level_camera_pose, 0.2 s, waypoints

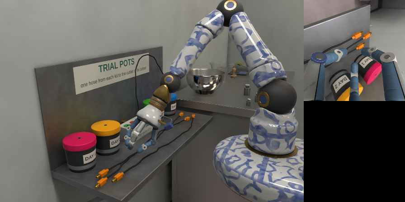R -72 395 783, -52 78 -34, -80 -59 -12, 36, tips 0 -26 147, 23 13 147, -22 13 147. Base. Camera 484, -1 29 96, 100 2 0
R482599446448578466420441488036t500500500i500500500m500500500 B500500500

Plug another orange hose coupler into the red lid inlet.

R477603439447572456417445510036
